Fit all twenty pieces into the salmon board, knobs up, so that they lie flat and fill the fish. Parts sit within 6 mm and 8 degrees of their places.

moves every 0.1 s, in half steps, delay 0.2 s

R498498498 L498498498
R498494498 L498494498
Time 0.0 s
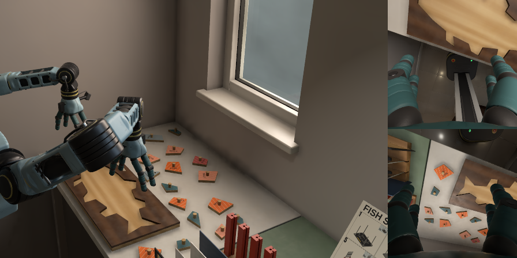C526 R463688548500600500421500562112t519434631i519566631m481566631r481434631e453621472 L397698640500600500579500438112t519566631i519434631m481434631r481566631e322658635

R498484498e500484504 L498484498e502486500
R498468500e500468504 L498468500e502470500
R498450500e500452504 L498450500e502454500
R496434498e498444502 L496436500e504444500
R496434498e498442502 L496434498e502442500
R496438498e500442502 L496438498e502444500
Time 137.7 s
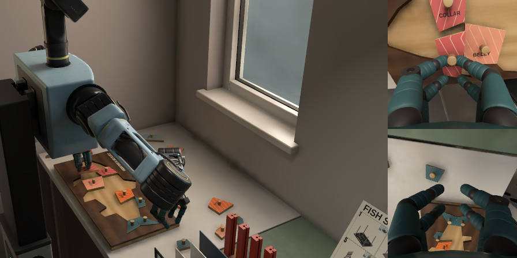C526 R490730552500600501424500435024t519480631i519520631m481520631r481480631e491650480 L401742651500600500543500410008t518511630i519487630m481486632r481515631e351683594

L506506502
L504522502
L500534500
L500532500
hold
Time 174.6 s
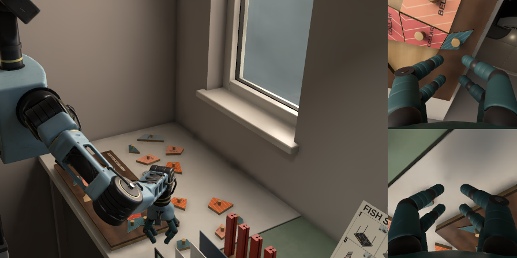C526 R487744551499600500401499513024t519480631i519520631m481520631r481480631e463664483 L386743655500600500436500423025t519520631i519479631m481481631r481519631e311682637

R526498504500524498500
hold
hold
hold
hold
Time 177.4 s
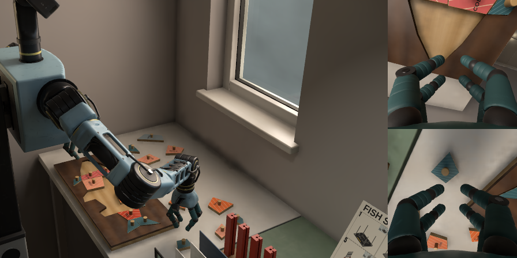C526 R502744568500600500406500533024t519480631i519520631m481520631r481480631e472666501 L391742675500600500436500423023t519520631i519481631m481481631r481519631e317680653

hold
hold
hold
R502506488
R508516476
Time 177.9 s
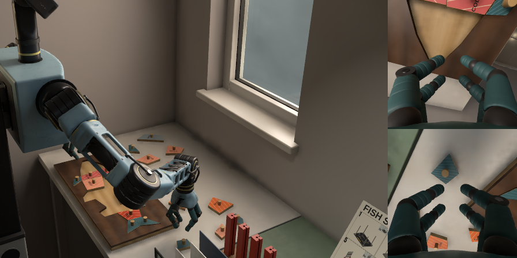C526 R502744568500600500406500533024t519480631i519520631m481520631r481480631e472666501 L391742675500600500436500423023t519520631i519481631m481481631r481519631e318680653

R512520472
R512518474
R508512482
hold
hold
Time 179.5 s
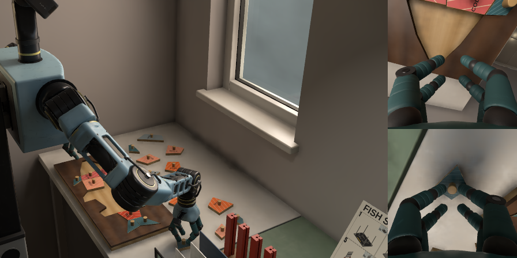C526 R503755563500600500406500533015t519484631i519515631m481515631r481485631e470668502 L391742675500600500436500423023t519520631i519481631m481481631r481519631e318680653

Rt500499500i500499500m500495500r500505500
Ri500500499m500495500r500505500
Rm500495500r500505500
Rt500501499i500497499m500499499r500501499
Rt500505498i500492497m500495497r500505497
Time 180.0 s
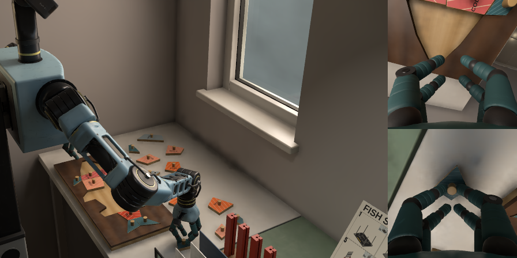C526 R503755563500600500406500533012t519485631i519513631m481508631r481492631e470668502 L391742675500600500436500423023t519520631i519481631m481481631r481519631e318680653

Rt500508498i500488496m500491495r500510495
R498494500t500509497i500487494m500489494r500512494
R498472500i500487495
R494448502502498500500m500490495r500510495
R484436506500490500500
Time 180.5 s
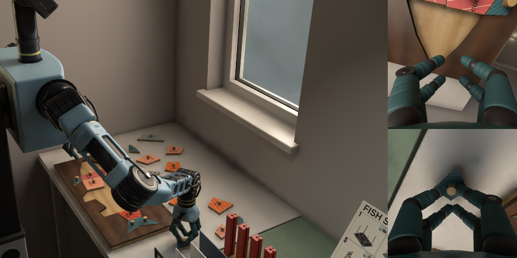C526 R503754563500600500406500533008t519487630i519511630m481506630r481494630e470668501 L391742675500600500436500423023t519520631i519481631m481481631r481519631e318680653

R468438514500478500500
R448452525500462500500
R428466537500446500500
R407480545500432502500
R393490551500420502500
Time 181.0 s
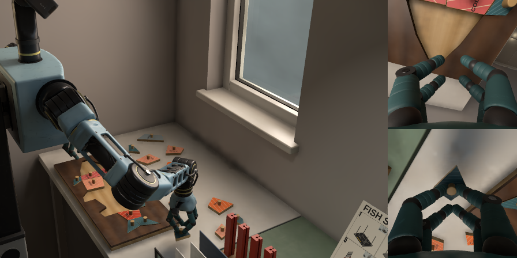C526 R498744565501600500402501521007t519487630i519511631m481506630r481494630e471664498 L391742675500600500436500423023t519520631i519481631m481481631r481519631e318680653

R383496553500414502500
R379498553500412500500
R379498553500410500500
R379500551500410500500
R381500549500410502500
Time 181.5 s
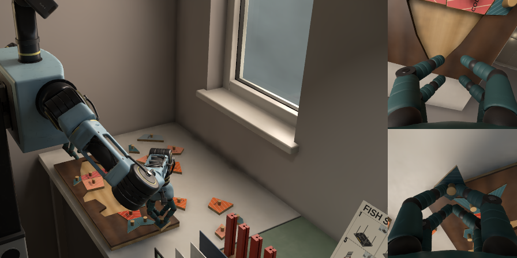C526 R477742575500600500406500467007t519487630i519511631m481506630r481494630e471668502 L391742675500600500436500423023t519520631i519481631m481481631r481519631e318680653

R381500547500410502500
R383498545500410502500
R383498543500410500500
R387498543500410500500
R388498541500412500500
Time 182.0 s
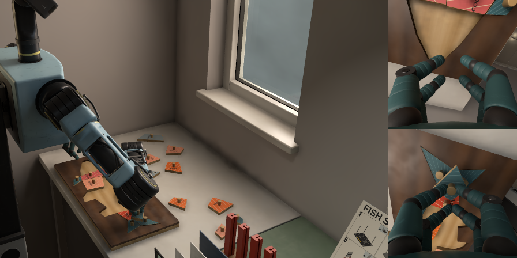C526 R454742585500600500442500419007t519487630i519511631m481506630r481494630e470675513 L391742675500600500436500423023t519520631i519481631m481481631r481519631e318680653

R400498539500420500500
R412500531500430500500
R432500525500444502500
R450506517500458502500
R468520510500472502500
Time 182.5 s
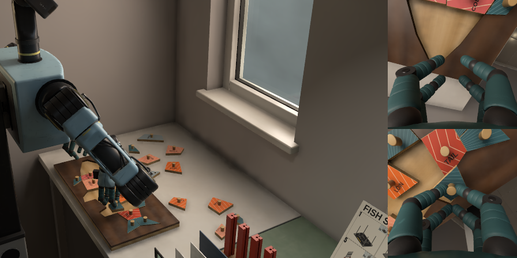C526 R434742593501600500494500400007t519487630i519511631m481506630r481494630e468680526 L391742675500600500436500423023t519520631i519481631m481481631r481519631e318680653

R480532506502484500500
R490530502
hold
hold
hold
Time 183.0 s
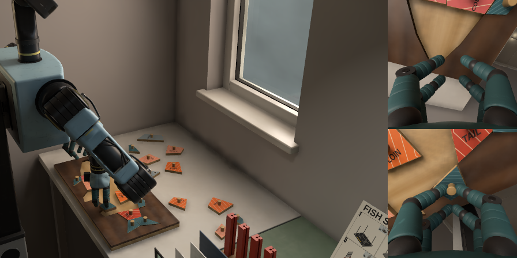C526 R429746595500600500510500401007t519487630i519511631m481506630r481494630e467682530 L391742675500600500436500423023t519520631i519481631m481481631r481519631e318680653

hold
R500500496
R500500494
R500504494
R500510496
R500518498
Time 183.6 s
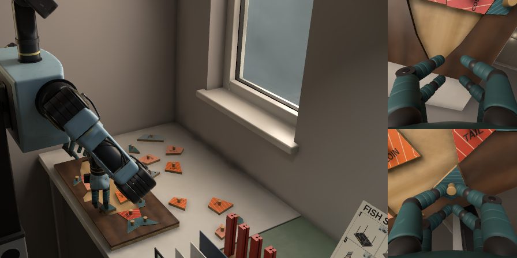C526 R429747595500600500510500401007t519487630i519511631m481506630r481494630e467682529 L391742675500600500436500423023t519520631i519481631m481481631r481519631e318680653

R500522498
R498520496
R496516494
hold
R496504496
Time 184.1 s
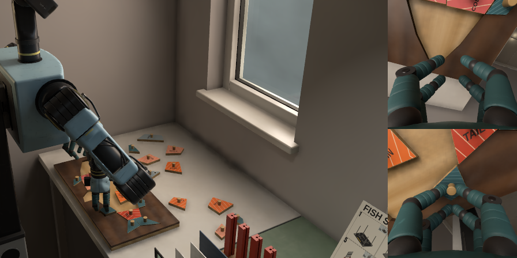C526 R429750594500600500510500401007t519487630i519511631m481506630r481494630e466683529 L391742675500600500436500423023t519520631i519481631m481481631r481519631e318680653

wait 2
Rt500505498i500491496m500492497r500508497
Rt500502499i500497499m500497499r500503499
Rt500499500i500501500m500501500r500499500
Rt500497500i500503500m500503500r500497500
Rt500495500i500505500m500505500r500495500
Rt500492500i500508500m500510500r500489500
Rt500495501i500509501m500510501
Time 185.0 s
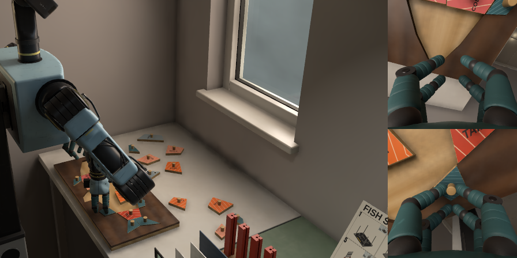C526 R428751594500600500510500401012t519485630i519512631m481508630r481492630e466683529 L391742675500600500436500423023t519520631i519481631m481481631r481519631e318680653

Rt500499501i500509501m500508501r500492501
R500496498
R500474498i500505500
R504452496500502500500i500501500
R518452496500510500500i500498500m500501500r500499500
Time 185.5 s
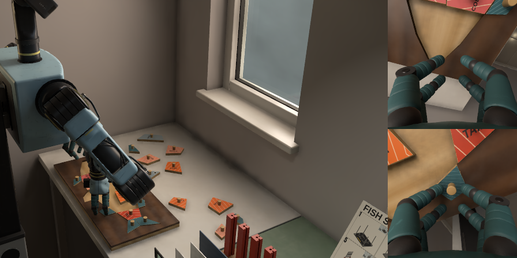C526 R428751594500600500510500401026t519480631i519522631m481518631r481482631e466683529 L391742675500600500436500423023t519520631i519481631m481481631r481519631e318680653

R536468494498522500500i500497500
R564484493498538500500i500497500
R590494491500552500500
R616498489500568500500
R636500486500578500500e511476448
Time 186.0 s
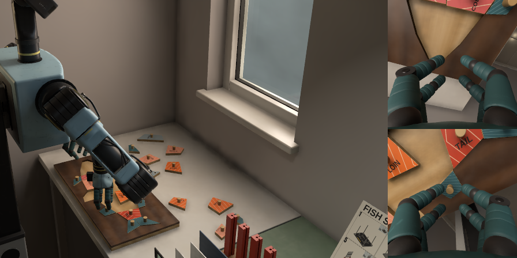C526 R435744594500600500497500400024t519481631i519521631m481519631r481481631e469679525 L391742675500600500436500423023t519520631i519481631m481481631r481519631e318680653

R650498484500586500500
R656498482500588498500
R658498480500590498500
R660500480500590498500
R662498480502590498500
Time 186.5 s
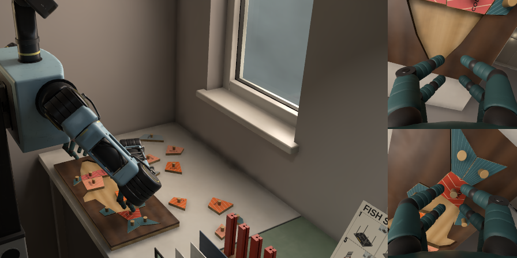C526 R462744591499600499446499416023t519481631i519520631m481519631r481481631e472674517 L391742675500600500436500423023t519520631i519481631m481481631r481519631e318680653

R662498478502590498500
R664498478500590498500
R664498476500590498500
R664498474500590498500
R662498472500588498500
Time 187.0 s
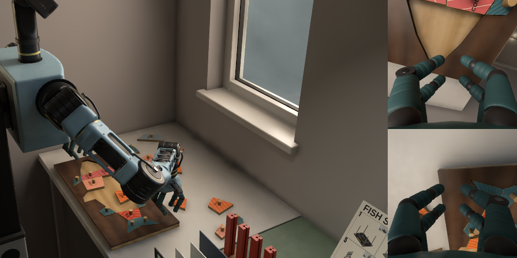C526 R494744588499600500407499462023t519481631i519520631m481519631r481481631e475671517 L391742675500600500436500423023t519520631i519481631m481481631r481519631e317680653

R654498472500584498500
R640498474500578498500
R618508477500566496500
R594516481500552496500
R566520485500536496500
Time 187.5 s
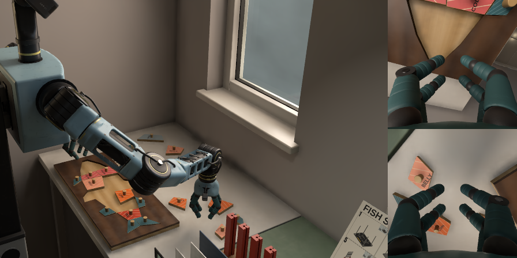C526 R525744583498600500402498519023t519481631i519520631m481519631r481481631e478670527 L391742675500600500436500423023t519520631i519481631m481481631r481519631e317680653

R542518491498524496500
R522512494
R510506498
hold
hold
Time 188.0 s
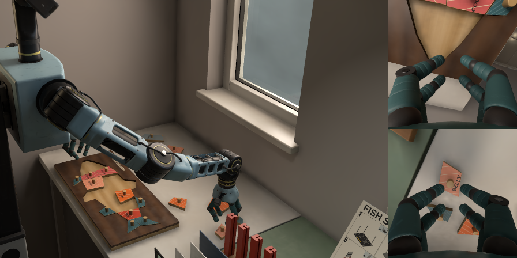C526 R536748581500600500409500540023t519481631i519520631m481519631r481481631e480668536 L391742675500600500436500423023t519520631i519481631m481481631r481519631e317680653

R498498500500500500500
hold
hold
R498516498
R498530500
R498540500
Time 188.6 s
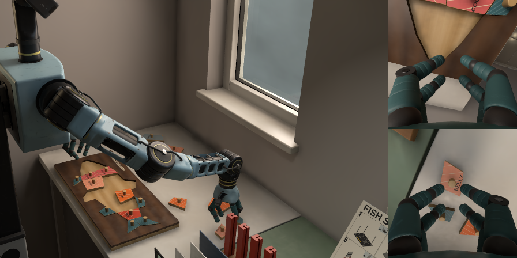C526 R537748581500600500409500541023t519481631i519520631m481519631r481481631e480668537 L391742675500600500436500423023t519520631i519481631m481481631r481519631e317680653

R498536500t500506500i500495500m500495500r500505500
hold
R498510498t500506500i500495500m500495500r500505500
Rt500506500i500495500m500495500r500506500
R498500498t500506500i500495500m500495500r500505500
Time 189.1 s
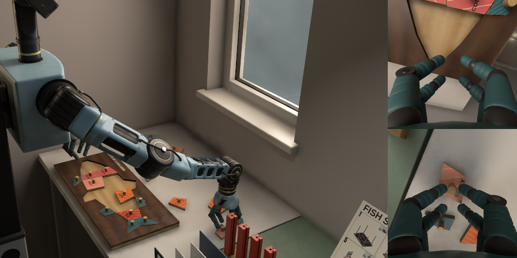C526 R537754581500600500409500541014t519486631i519516631m481515631r481485631e479669542 L391742675500600500436500423023t519520631i519481631m481481631r481519631e317680653

Rt500501500i500499500m500495500r500505500
Rt500500499m500495500r500506500
Ri500500499m500495500r500505500
Rm500495500r500506500
Rt500503499i500496499m500498499r500502499
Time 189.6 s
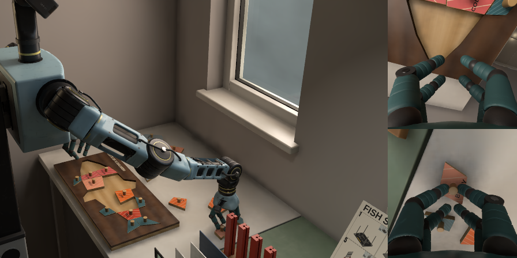C526 R537755581500600500409500541011t519488631i519515632m481508631r481492631e479669542 L391742675500600500436500423023t519520631i519481631m481481631r481519631e317680653

Rt500506498i500491497m500494497r500506497
Rt500509497i500486495m500489494r500511494
R498494500i500486495m500488494r500512494
R496472500t500509496i500486494
R492448500502498500500
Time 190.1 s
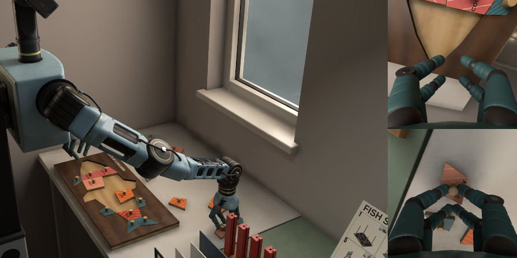C526 R537755581500600500409500541008t519490631i519513631m481506630r481495631e479669542 L391742675500600500436500423023t519520631i519481631m481481631r481519631e317680653

R478436504502492500500
R456436509502484500500t500508497
R424450517500470500500
R394466525500460500500
R362482534500448502500
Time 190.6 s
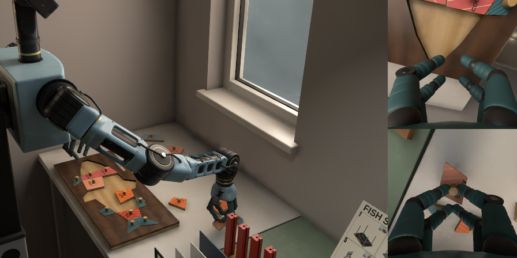C526 R532744583501600500406501534007t519490631i519513631m481506630r481495631e479669530 L391742675500600500436500423023t519520631i519481631m481481631r481519631e317680653

R340492540500438502500
R326496542500434502500
R320498542500430502500
R320500540500430502500
R318502538498430504500
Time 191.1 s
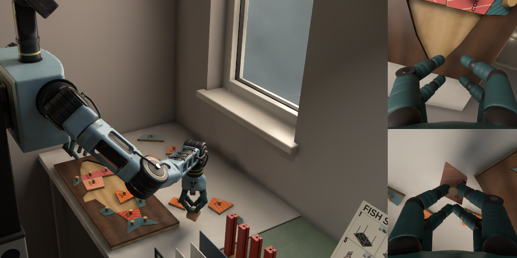C526 R503742590502600500400502496007t519490631i519513631m481506630r481495631e475672520 L391742675500600500436500423023t519520631i519481631m481481631r481519631e317680653

R320502538498430504500
R320500538500430504500
R320500538500430502500
R324500536500432502500
R340498532500438502500
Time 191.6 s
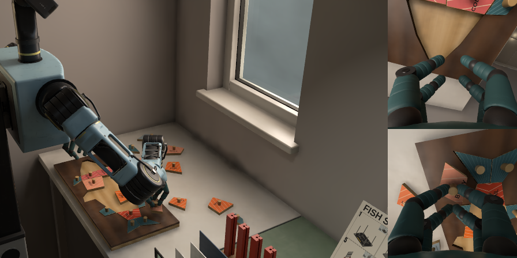C526 R468742597501600500413501450007t519490631i519513631m481506630r481495631e471677522 L391742675500600500436500423023t519520631i519481631m481481631r481519631e318680653

R362498528500446502500
R392500521500458502500
R418506515500468502500
R448520509500478500500
R468532502
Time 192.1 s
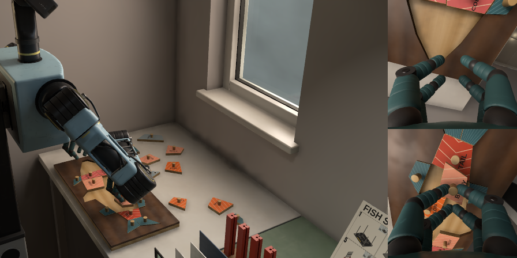C526 R442742603500600500436500423007t519490631i519513631m481506630r481495631e466682531 L391742675500600500436500423023t519520631i519481631m481481631r481519631e318680653

R484530500
hold
hold
hold
hold
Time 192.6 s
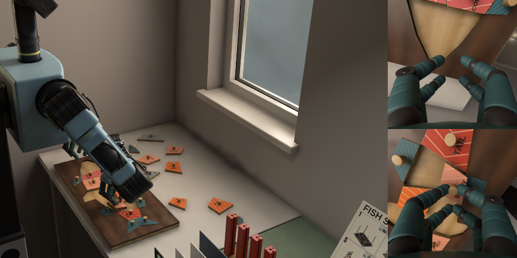C526 R438747604501600500440500420007t519490631i519513631m481506630r481495631e465684533 L391742675500600500436500423023t519520631i519481631m481481631r481519631e318680653

R500500496502494502500
R502500496502490502500
R502504496502490500500
R500510498
R500516498
R498520498500498500500
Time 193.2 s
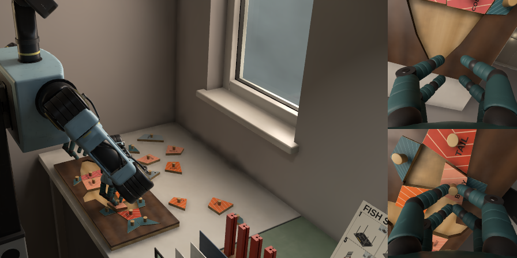C526 R438748603500600501444500417007t519490631i519513631m481506630r481495631e465684532 L391742675500600500436500423023t519520631i519481631m481481631r481519631e318680653

R496520498
R494516496
hold
hold
R498502498
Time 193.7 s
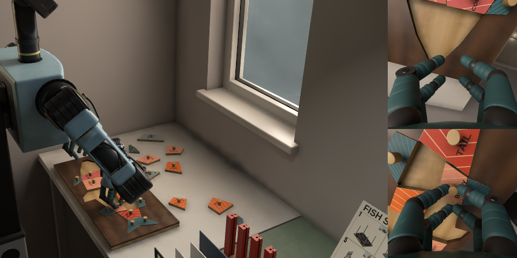C526 R438751603500600500444500417007t519490631i519513631m481506630r481495631e464684532 L391742675500600500436500423023t519520631i519481631m481481631r481519631e318680653

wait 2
Rt500506497i500490496m500492496r500508496
Rt500502499i500497499m500497499r500503499
Rt500499500i500501500m500501500r500499500
Rt500497500i500503500m500503500r500497500
Rt500495500i500505500m500505500r500495500
Rt500490500i500510500m500511500r500488500
Rt500490500i500511500
Rt500491500i500511500m500511500
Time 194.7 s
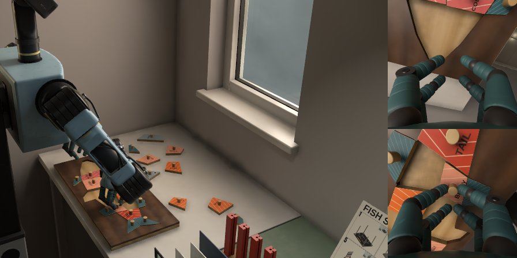C526 R438751603500600500444500417016t519484631i519517630m481511630r481489631e464684532 L391742675500600500436500423023t519520631i519481631m481481631r481519631e318680653

R500496498i500508500m500508500r500496500
R500474498500502500500t500500501i500506501m500507501
R502452498500504500500t500503501i500502501m500504501r500499500
R510452502500512500500t500504500i500494500m500499500
R522466506500524500500i500492500m500497500
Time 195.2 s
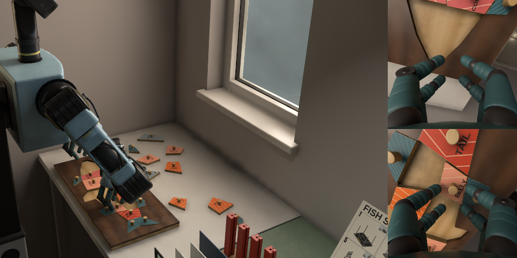C526 R438748603500600500444500417035t519477631i519528631m481523631r481481631e465684532 L391742675500600500436500423023t519520631i519481631m481481631r481519631e318680653

R538484514500540500500
R554492519500558500500i500496500
R570496525500574500500i500498500
R582498529500586500500
R590500529500592500500
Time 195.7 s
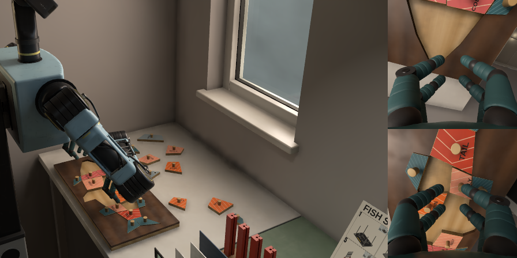C526 R446744606500600500423500436025t519480631i519521631m481520631r481481631e465683533 L391742675500600500436500423023t519520631i519481631m481481631r481519631e318680653

R594500527500596498500
R594498525500596498500
R596498523502598498500
R596498521502598498500
R596500519502598498500
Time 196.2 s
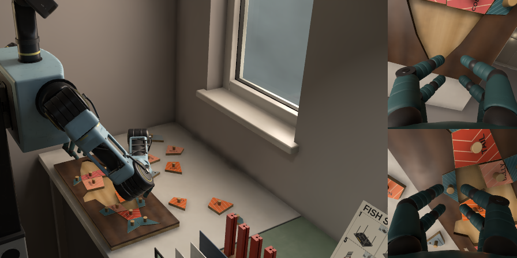C526 R464744612500600500400500495024t519480631i519520631m481520631r481481631e465684536 L391742675500600500436500423023t519520631i519481631m481481631r481519631e318680653

R596500517500596498500
R594498517500596500500
R592498513500596500500
R590498513502596498500
R584498511502592498500
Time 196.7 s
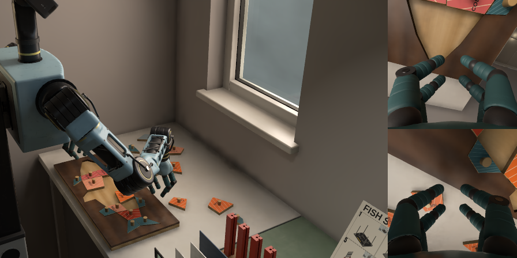C526 R483744616499600499418500558024t519480631i519520631m481520631r481481631e464683543 L391742675500600500436500423023t519520631i519481631m481481631r481519631e317680653

R578500509500584498500
R564508505500570498500
R550516503500556498500
R536520502500540498500
R522518502502526498500
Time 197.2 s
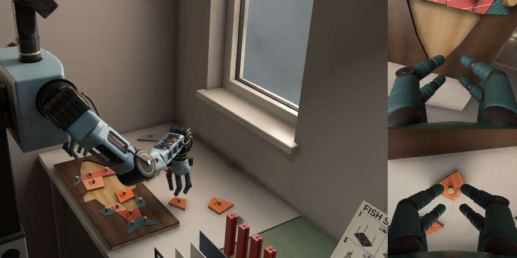C526 R498745619499600500461500592024t519480631i519520631m481520631r481481631e465681550 L391742675500600500436500423023t519520631i519481631m481481631r481519631e317680653

R512512500502516498500
hold
hold
hold
hold
